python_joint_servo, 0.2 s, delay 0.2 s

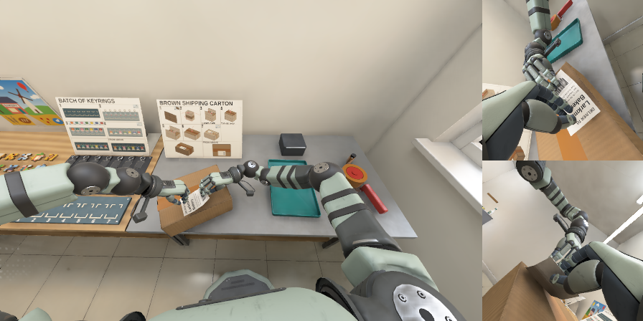R joints 77 19 56 70 -46 -53 -85, 436 82 144, -27 79 -55, -17 52 83, 0, tips 13 34 104, 17 43 106, 4 43 105, -11 43 102. L joints 130 54 41 125 30 -10 -87, 411 161 153, -3 4 -100, -39 92 5, 3, tips 13 -32 105, 17 -48 106, 3 -48 105, -11 -48 102. Torso joints 725. Base. Head -8 50. Camera 132 -11 674, 64 -9 -76, -14 -99 0
right.servo_j([1.344, 0.329, 0.975, 1.228, -0.805, -0.923, -1.481])
right.gripper.move(0.000)
right.move_thumb(0.013, 0.034, 0.104)
right.move_index(0.017, 0.043, 0.106)
right.move_middle(0.004, 0.043, 0.105)
right.move_ring(-0.011, 0.043, 0.102)
left.servo_j([2.267, 0.936, 0.710, 2.186, 0.526, -0.174, -1.518])
left.gripper.move(0.003)
left.move_thumb(0.013, -0.032, 0.105)
left.move_index(0.017, -0.048, 0.106)
left.move_middle(0.003, -0.048, 0.105)
left.move_ring(-0.011, -0.048, 0.102)
torso.move(0.725)
base.move(0.000, 0.000, 0.000)
head.move(-0.141, 0.867)

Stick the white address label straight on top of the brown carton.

right.servo_j([1.346, 0.329, 0.975, 1.229, -0.805, -0.923, -1.480])
right.move_thumb(0.014, 0.040, 0.102)
right.move_index(0.017, 0.040, 0.104)
right.move_middle(0.004, 0.041, 0.104)
left.servo_j([2.267, 0.935, 0.711, 2.186, 0.525, -0.175, -1.516])
left.move_middle(0.004, -0.047, 0.105)
left.move_ring(-0.011, -0.047, 0.102)
